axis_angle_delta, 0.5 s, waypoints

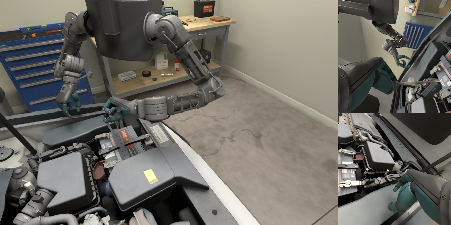R 351 -120 310, -1 1 -100, 100 0 -1, 21, tips 15 22 125, 16 72 125, 6 43 74, -10 40 66. L 418 141 393, 46 -64 -61, 49 76 -43, 0, tips 14 -43 122, 17 -52 124, 7 -45 63, -10 -43 56. Base. Camera 850 593 849, -73 -32 -60, -38 92 -3

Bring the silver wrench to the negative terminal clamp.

right position: -1.0 0.2 -1.8; gripper: 2.1; thumb: 0.0 0.0 0.0; index: 0.0 0.0 0.0; middle: 0.0 0.0 0.0; ring: 0.0 0.0 -0.1
left position: -3.6 -8.7 -1.4; rotation: 0.57 -0.62 -0.54 22.7; gripper: 0.0; thumb: 0.8 -2.4 -1.2; index: 0.4 2.3 -1.2; middle: 0.0 0.0 0.0; ring: 0.0 0.1 0.0
base: 0.0 0.0 0.0
